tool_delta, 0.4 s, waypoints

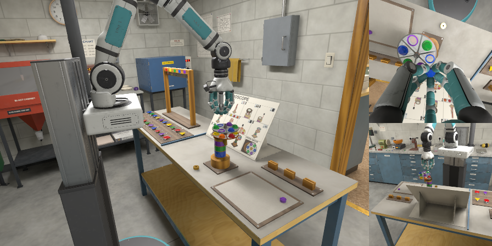R 147 271 943, 0 100 0, 16 0 99, 16, tips 0 -17 146, 17 -5 147, 9 13 147, -9 12 146, -15 -5 146. Base. Camera 535, -2 32 95, 100 6 0

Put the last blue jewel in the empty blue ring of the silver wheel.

R500501503500500500485t500509495i487504493m493489493r508490493l511503494 B500500500
